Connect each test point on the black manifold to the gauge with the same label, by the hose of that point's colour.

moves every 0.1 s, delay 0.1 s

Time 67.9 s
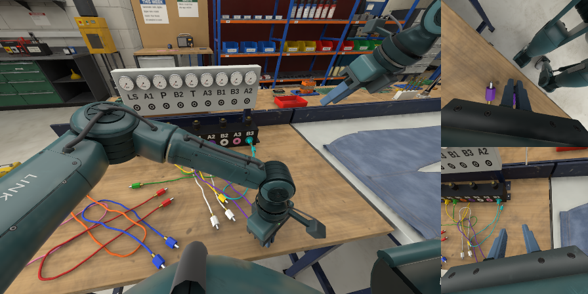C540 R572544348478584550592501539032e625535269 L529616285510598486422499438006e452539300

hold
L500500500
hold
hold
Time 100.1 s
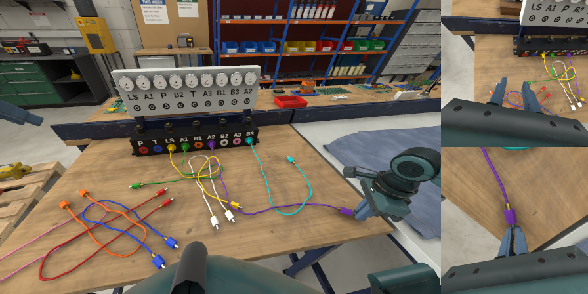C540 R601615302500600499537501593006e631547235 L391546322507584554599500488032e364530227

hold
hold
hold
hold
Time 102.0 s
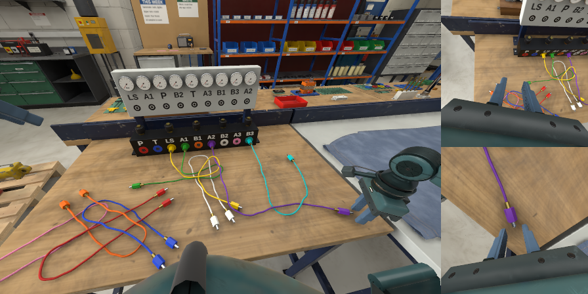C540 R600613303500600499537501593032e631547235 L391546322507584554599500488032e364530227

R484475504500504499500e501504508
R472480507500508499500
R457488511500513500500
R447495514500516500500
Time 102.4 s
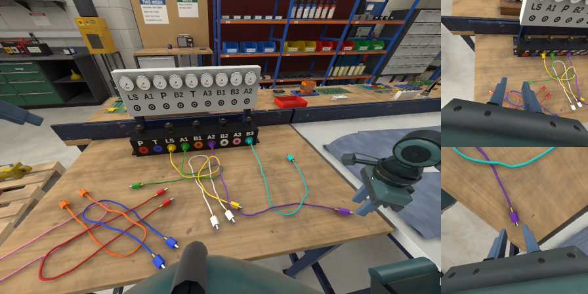C540 R594604304500600500542499591032e631548239 L391546322507584554599500488032e364530228

R441499515500517500500
R439500515501518500500
R440499514501518500500
R440499514501518500500e473491563
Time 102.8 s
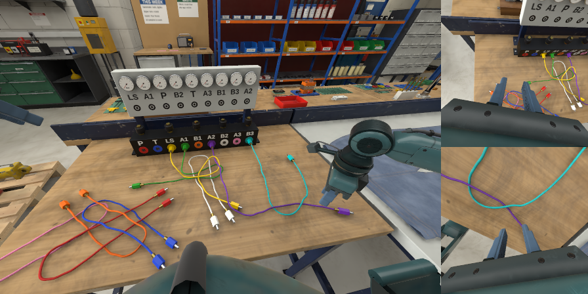C540 R570603310500600500562500578032e628545262 L391546322507584554599500488032e364530227

R440499515500518500500
R440499515501519500500
R439499514501518501500
R439499514501518501500
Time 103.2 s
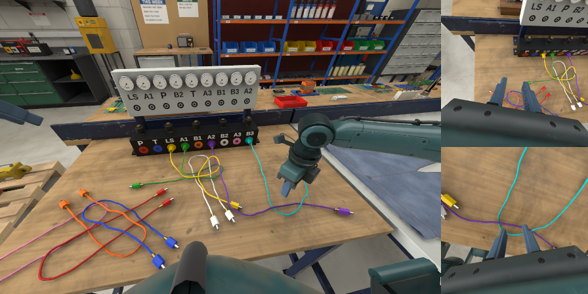C540 R542602316501600500582499557032e610541293 L391546322507584554599500488032e364530227

R439499514500518501500e448496544
R440499514500518500500e446494538
R445502513501516500500
R451506511501514500500
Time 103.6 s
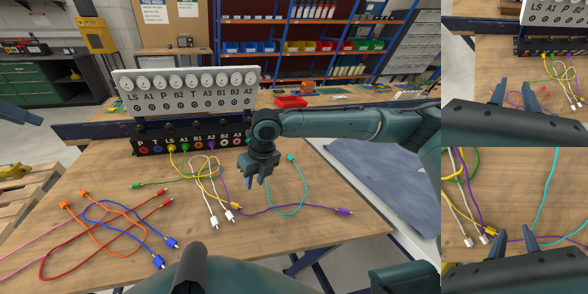C540 R517602322501600499594499534032e588540310 L391546322507584554599500488032e364530227

R465512508501511501500
R478516505500507501500
R491515502
R497510501
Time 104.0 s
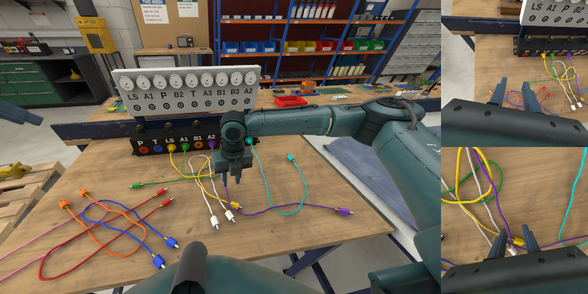C540 R505606324501600499598500521032e579542314 L391546322507584554599500488032e364530228

R500505500501500500500
hold
hold
hold
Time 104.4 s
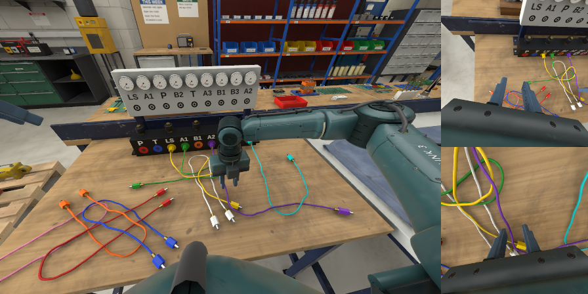C540 R504609325501600500598499521032e577544314 L391546322507584554599500488032e364530228

hold
R497501501500499501500
R494503502500498501500
R493508502500497500500
R494513502500497500500
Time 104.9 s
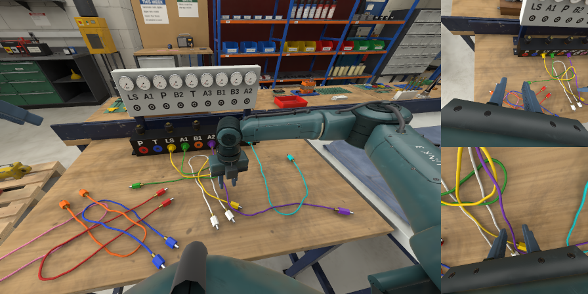C540 R502610325500600500597500522032e577544314 L391546322507584554599500488032e364530228

R496516501
R498517500
R500513500
R500508500
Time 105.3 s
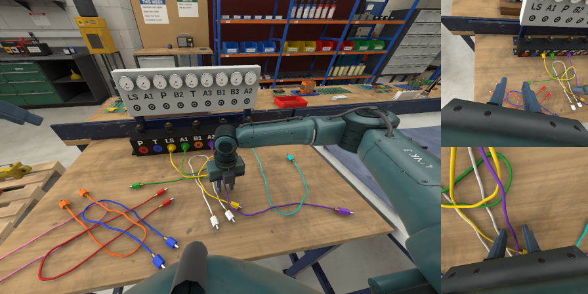C540 R501616325500600500597500525032e575547315 L391546322507584554599500488032e364530228

hold
hold
R500502500500500500468
hold
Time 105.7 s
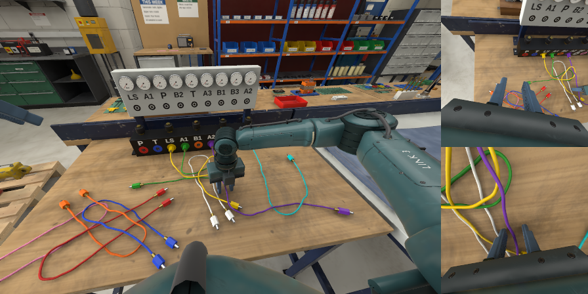C540 R501617325499600500597501525032e574548315 L391546322507584554599500488032e364530228

hold
hold
hold
hold
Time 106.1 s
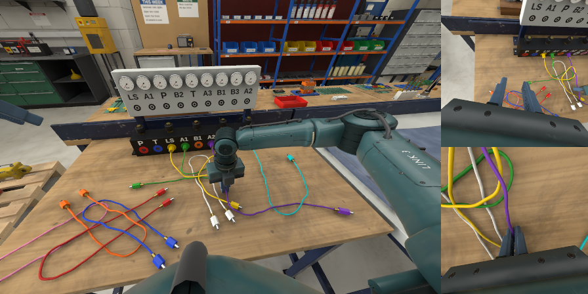C540 R500617325499600500597501525004e575548315 L391546322507584554599500488032e364530228

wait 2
R503499501
R504495501e501492500
R504489501e503489500
R504484501500499500500e505491499 Le500498498
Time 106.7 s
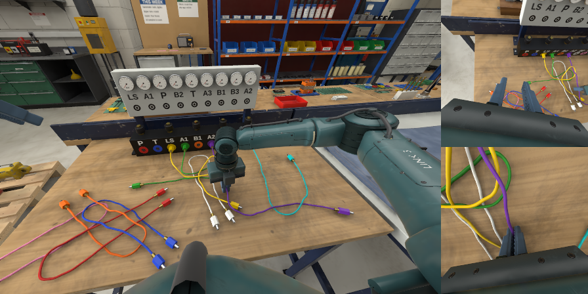C540 R501616326500600500597500525003e575546315 L391546322507584554599500488032e364530227

R506482501500497500500e506493498
R509481501499493500500e508491497
R511485503499486500500e512491496
R513488506500479500500 L500500500
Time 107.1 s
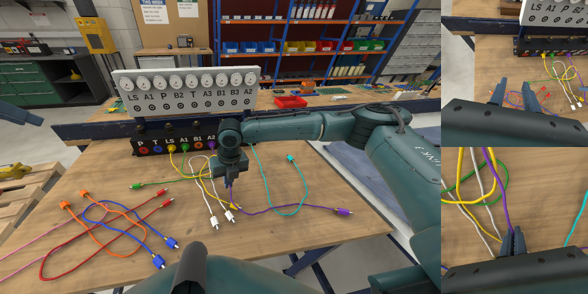C540 R504610326500600500596500529003e578544314 L391546322507584554599500488032e364530227

R515493507500474500500
R516498509499471500500
R516503509499474500500
R516506510500479500500
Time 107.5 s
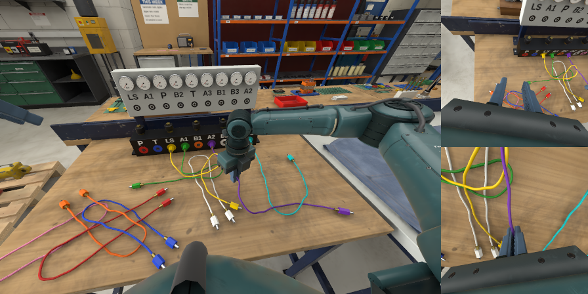C540 R510606329499600500580501560003e583542312 L391546322507584554599500488032e364530227

R516510510500487500500
R516513510500494500500
R515515510
R514515509
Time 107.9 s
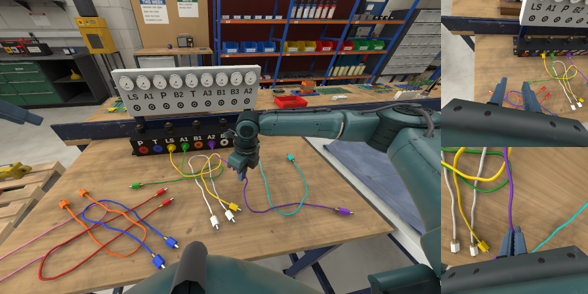C540 R516610333499600499566501576003e587544310 L391546322507584554599500488032e364530227

R511511507
R507507504
R503503502
hold
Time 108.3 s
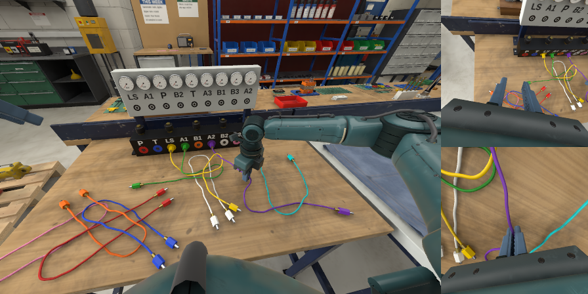C540 R521615336499600500566501576003e590547309 L391546322507584554599500488032e364530227

hold
hold
hold
R500500499500500500523
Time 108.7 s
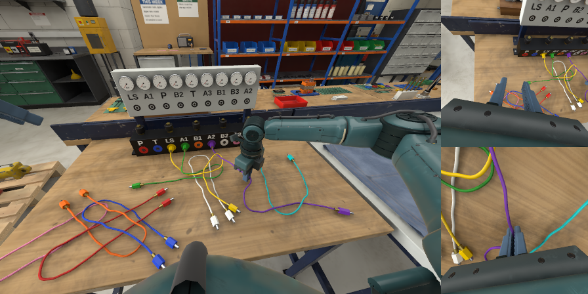C540 R521615337499600500566501575003e590547309 L391546322507584554599500488032e364530227

hold
hold
hold
hold
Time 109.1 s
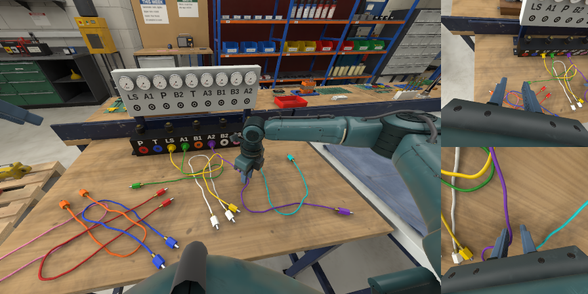C540 R521615336499600500566501575027e590547309 L391546322507584554599500488032e364530227

R501500500
hold
hold
R500500500
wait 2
R497498501500499500506 L508503499499503500486
R494494503 L518507498499507501500
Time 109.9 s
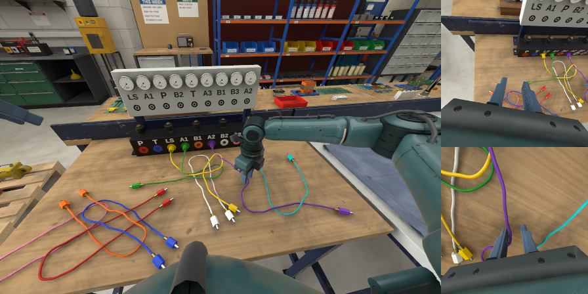C540 R521615336499600500566501575026e590547309 L391546322507584554599500488031e364530227

R492485504e492491505 L534513497498513501500
R492476504e494487503 L547518495496518501500
R496468503501501500500e499483500 L555522493495522502500
R503464502501502501500 L559524491496524502500
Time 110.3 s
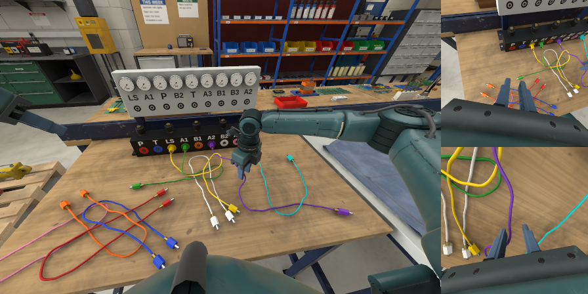C540 R518608338499600500565500576033e588544310 L407552320516586548595500468018e365528230

R514460502503504503500 L560524490496525502500e506487521
R524458504506506505500 L559523490496525502500e509482525
R534459505508509507500 L558524489496525503500e512483531
R540459506509510509500 L558525488496526503500e515485535
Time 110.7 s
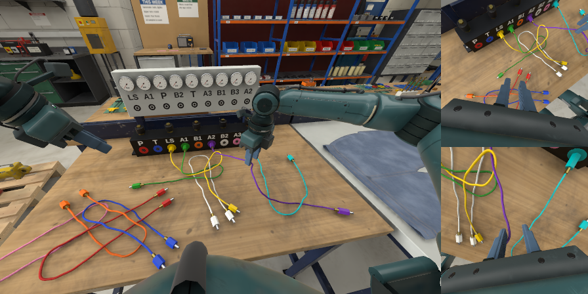C540 R527589340493599508572499570033e599536303 L434563316529590533574501433018e369521242

R543457507510510509500 L557524488496527503500e519485540
R543457508510510508500 L556525488497527504500e523486543
R543457509510511508500 L555525489498527504500e529489547
R543457509510511508500 L555526489498528505500e534492549
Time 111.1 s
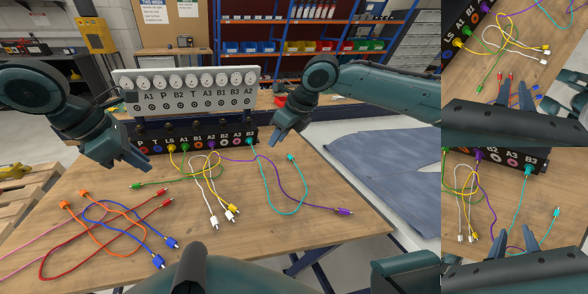C540 R542573342484596522580499560032e611534291 L455572312533593518547501412018e375516255

R544457508511510507500 L555526490498528505500e539496550
R544458509511509506500 L554526490499528505500e545500549
R543459509510509505500 L554527491499529505500e549503547
R539463508509509504500 L553527492500530506500e554507544
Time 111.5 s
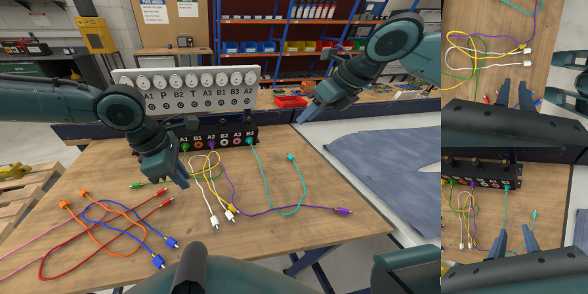C540 R561555346479589540588500548032e621535277 L478583307530595503508501400018e391514276

R530472506507507503500 L553527494501530506500e558511540
R520482504505504502500 L553528496502530505500e562516535
R509491502503502501500 L550529497502528505500e559518528
L544530498502525504500e555521521
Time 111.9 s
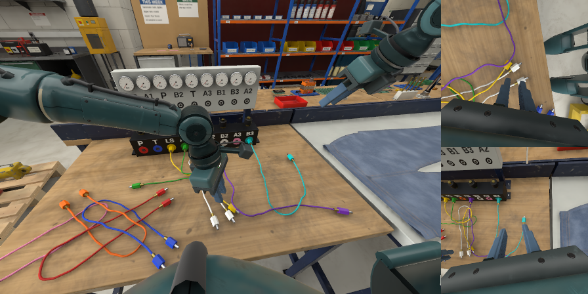C540 R572545348479584550592499540032e625535270 L501595305521598492465500406018e416518293

R500500500 L532528499502518503500e541519513
L519526500502511502500e527517508
L508519501501505500500e512511504
L502512501
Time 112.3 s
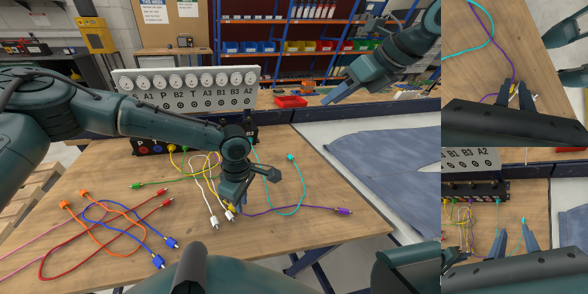C540 R572544348479584550592499540032e625536270 L513606304514599490444500417018e434526299

hold
hold
L499500500
hold
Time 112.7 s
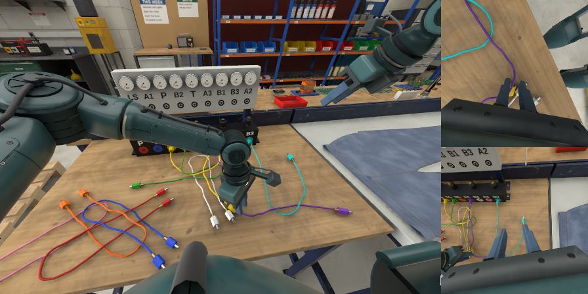C540 R572544348479584550592499540032e625536270 L513608305515598490444500417018e435528300

hold
hold
L501503495500502501497
L502507489500504501500
L503510482500506500500
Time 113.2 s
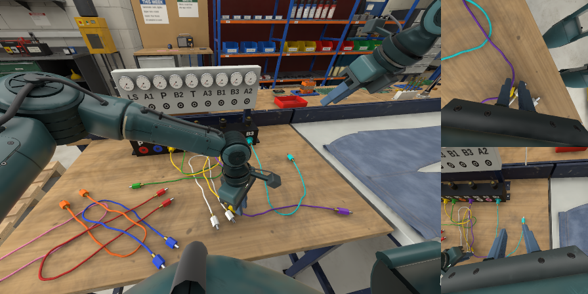C540 R572544348479584550592499540032e625535270 L513609303514599490442500418015e435528300

L503512481500506500500
L503515486500505500500
L503516494
L505512505500501500500
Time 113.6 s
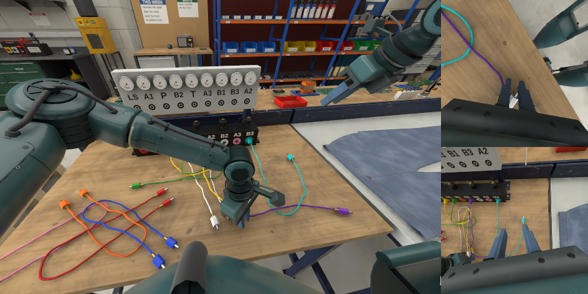C540 R572544348479584550592499540032e625536270 L514615297513599489436500423015e438530300

L508507512
L510503516e510505501
L508501516e508502500
L500500510
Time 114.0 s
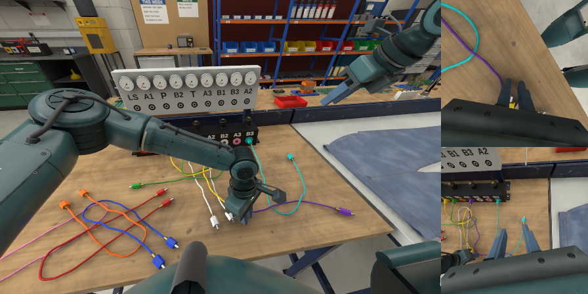C540 R572544348479584550592499540032e625536270 L518617303513599489436500423015e442534301

L492499503
L488498501
L488500502
L491500504
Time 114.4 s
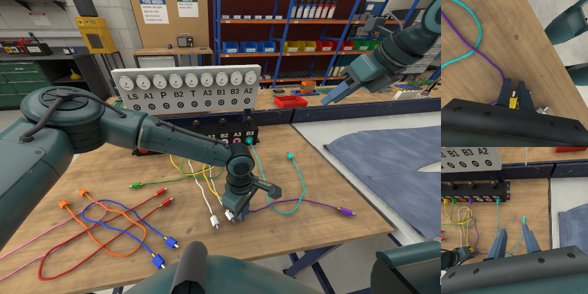C540 R572544348479584550592499540032e625535270 L514617304513599489436500423015e439533301

L495500504
hold
L499500501
hold
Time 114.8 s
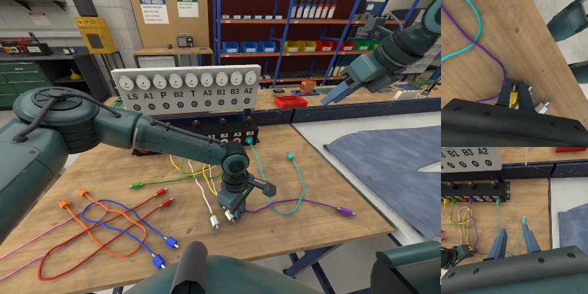C540 R572544348479584550592499540032e625535270 L512617305513599489436500423015e437533301

L500500500500500500485
hold
hold
hold
hold
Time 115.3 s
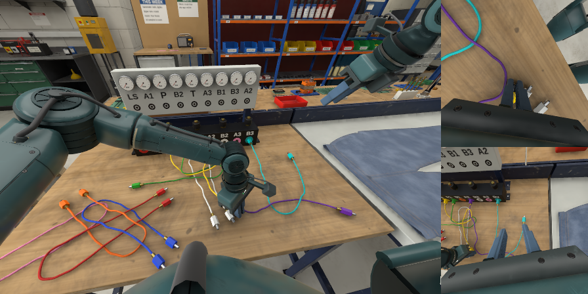C540 R572544348479584550592499540032e625535270 L512617305513599489436500423007e437533301

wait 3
L503500497
L506499494
L511498489500501500500
L515497484500502500500
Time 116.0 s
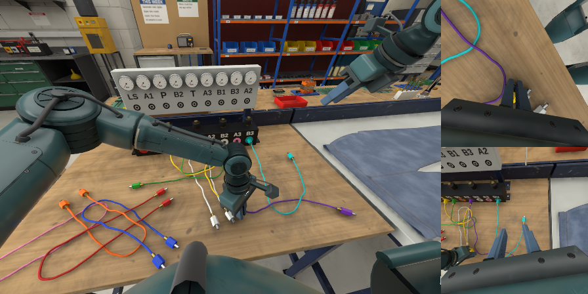C540 R572544348479584550592499540032e625535270 L514617303513599489436500423006e438533301

L516498479500504500500e516497500
L515499475500506500500e517496499
L515500473500508500500e516498499
L514501473500509500500e516501499
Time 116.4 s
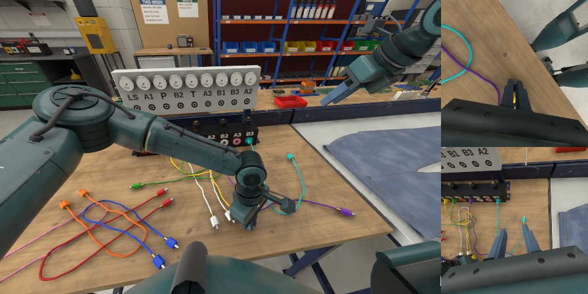C540 R572544348479584550592499540032e625535270 L521616294512599488431500428006e444532301

L511501478500508500500e514500499
L507502483499506500500e510500499
L503502492
L501502498500501500500
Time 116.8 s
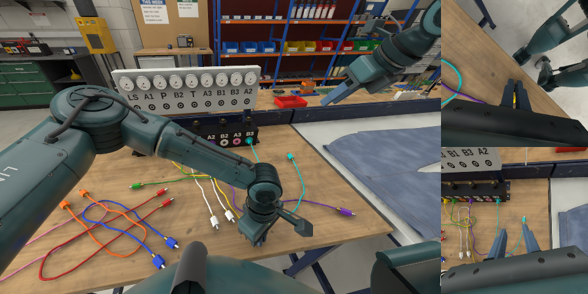C540 R572544348479584550592499540032e625535270 L525617286511599487424500435006e450533300

L500501501
hold
hold
L500500500500500500520
hold
